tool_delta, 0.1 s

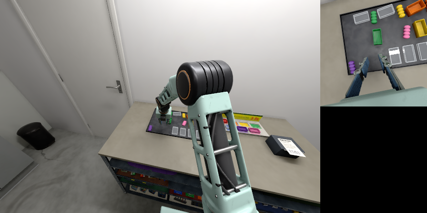R 31 584 579, 5 94 34, 99 0 -13, 37. Base. Camera 666, 0 60 80, 100 0 0

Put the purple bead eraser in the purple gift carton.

R490438501500500499500 B500500500
